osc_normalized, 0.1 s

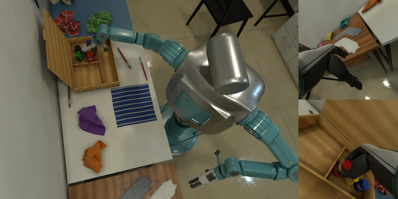R 231 -708 67, 0 1 -100, 82 -58 0, 29, tips 16 23 124, 21 67 125, 4 68 125. L 328 270 93, -1 -1 -100, -97 25 1, 96, tips 15 12 123, 21 -106 124, 4 -106 125. Base. Camera 631 -21 1275, -35 -16 -92, -67 73 12

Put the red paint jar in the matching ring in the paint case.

[0.003, 0.005, -0.013, 0.000, 0.000, 0.000, 0.70, 0.000, 0.000, 0.000, 0.000, 0.000, 0.000, 0.000, 0.000, 0.000, 0.000, 0.000, 0.000, 0.000, 0.000, 0.000, -1.00, 0.000, 0.000, 0.000, 0.000, 0.000, 0.000, 0.000, 0.000, 0.000, 0.000, 0.000, 0.000]
